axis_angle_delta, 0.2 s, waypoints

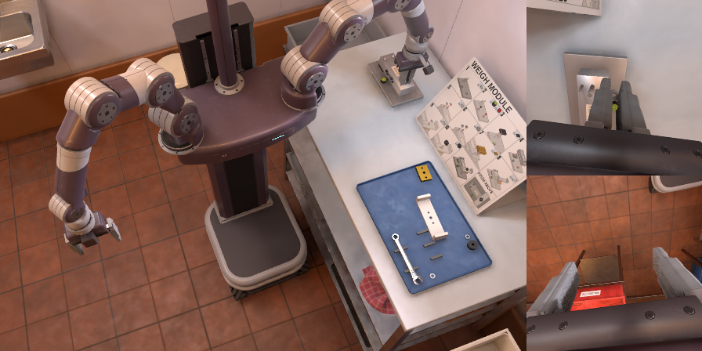R 238 -498 244, 0 0 -100, 0 100 0, 94. L -5 612 142, 1 -1 -100, -14 -99 1, 12. Base. Camera 909 -224 1496, -48 15 -87, 37 93 -4

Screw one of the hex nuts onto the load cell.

right position: 0.0 0.0 0.0
left position: -5.0 2.0 0.5; rotation: 0.01 0.05 1.00 9.8; gripper: 0.0
base: 0.0 0.0 0.0
